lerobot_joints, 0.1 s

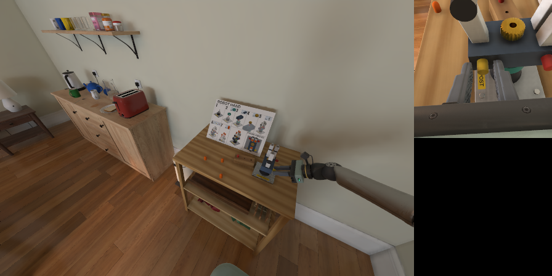R joints 49 66 65 96 2 47 -96, 588 111 894, 0 85 -53, 100 0 0, 26. Torso joints 463. Base. Camera 7 193 1486, 67 39 -63, 51 -86 0
{"j1.pos": 49.0, "j2.pos": 66.2, "j3.pos": 65.0, "j4.pos": 95.7, "j5.pos": 2.2, "j6.pos": 47.2, "j7.pos": -96.1, "grip.pos": 23, "t1.pos": 462.8, "forward.pos": 0.0, "left.pos": 0.0, "turn_left.pos": 0.0}

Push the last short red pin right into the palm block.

{"j1.pos": 50.7, "j2.pos": 65.7, "j3.pos": 65.3, "j4.pos": 95.2, "j5.pos": 2.2, "j6.pos": 49.3, "j7.pos": -96.4, "grip.pos": 23, "t1.pos": 462.9, "forward.pos": -0.2, "left.pos": 0.0, "turn_left.pos": 0.0}
